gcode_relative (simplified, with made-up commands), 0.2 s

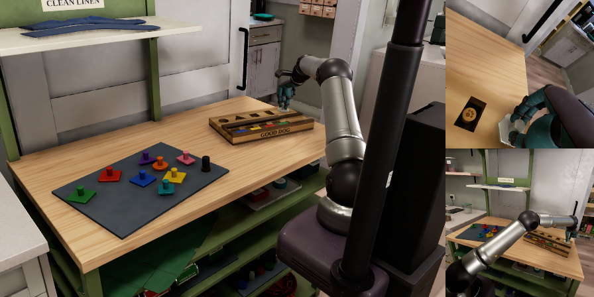R 659 -457 60, 2 0 -100, 92 -39 2, 10, tips 15 34 125, 24 59 126, 6 59 125, -10 41 59, -22 41 53. Base. Camera -322 758 625, 67 -59 -45, -66 -75 2

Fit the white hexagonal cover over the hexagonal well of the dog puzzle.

G91 G1 X0.0 Y0.4 Z1.2 A0.0 B0.0 C0.0 S16.7
M100 (thumb) -0.1 -5.2 0.4
M100 (index) 0.1 4.4 0.2
M100 (middle) -0.3 4.4 0.2
